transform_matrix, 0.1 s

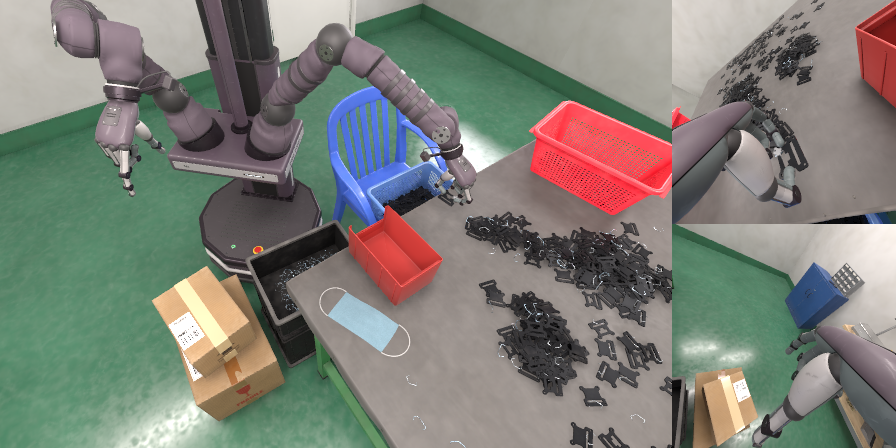R 561 60 1088, 0 0 -100, 100 0 0, 82, tips 15 -25 137, 15 109 141, 7 35 80, -9 32 70, -22 32 63. L 249 792 802, -3 -5 -100, -56 -82 6, 19, tips 15 -17 122, 15 -65 123, 7 -38 65, -9 -36 58, -23 -35 52. Camera 1063 580 1649, -60 -11 -79, -18 98 0
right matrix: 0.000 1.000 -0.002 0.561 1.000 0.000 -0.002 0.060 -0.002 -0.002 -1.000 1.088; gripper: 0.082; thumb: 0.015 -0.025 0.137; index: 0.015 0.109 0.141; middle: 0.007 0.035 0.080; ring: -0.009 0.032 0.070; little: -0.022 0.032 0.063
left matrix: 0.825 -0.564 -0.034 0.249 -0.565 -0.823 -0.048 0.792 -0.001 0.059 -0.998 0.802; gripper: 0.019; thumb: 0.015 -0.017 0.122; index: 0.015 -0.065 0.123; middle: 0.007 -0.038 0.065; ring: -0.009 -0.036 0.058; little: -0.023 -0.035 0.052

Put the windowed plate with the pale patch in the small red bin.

right matrix: 0.000 1.000 -0.001 0.561 1.000 0.000 -0.001 0.060 -0.001 -0.001 -1.000 1.088; thumb: 0.015 -0.024 0.137; little: -0.022 0.031 0.063
left matrix: 0.794 -0.605 -0.062 0.302 -0.608 -0.791 -0.069 0.750 -0.007 0.092 -0.996 0.830; gripper: 0.004; thumb: 0.015 -0.022 0.120; index: 0.016 -0.059 0.120
